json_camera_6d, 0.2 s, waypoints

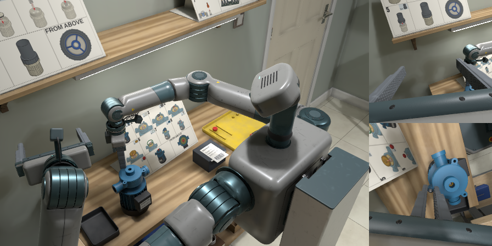R -245 159 1325, 1 80 61, 22 59 -78, 15. L -334 46 840, -44 -29 85, 89 -26 37, 128. Base. Camera 1939, -1 -79 -61
{"right": {"position": [-0.245, 0.159, 1.325], "rotation": [0.976, -0.142, 0.164, 0.217, 0.589, -0.778], "gripper": 0.015}, "left": {"position": [-0.334, 0.046, 0.840], "rotation": [-0.115, -0.921, -0.372, 0.892, -0.260, 0.369], "gripper": 0.128}, "base": [0.000, 0.000, 0.000]}

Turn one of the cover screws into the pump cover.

{"right": {"position": [-0.245, 0.159, 1.325], "rotation": [0.968, -0.163, 0.191, 0.251, 0.585, -0.771], "gripper": 0.015}, "left": {"position": [-0.334, 0.046, 0.840], "rotation": [-0.114, -0.921, -0.372, 0.892, -0.260, 0.370], "gripper": 0.128}, "base": [0.000, 0.000, 0.000]}
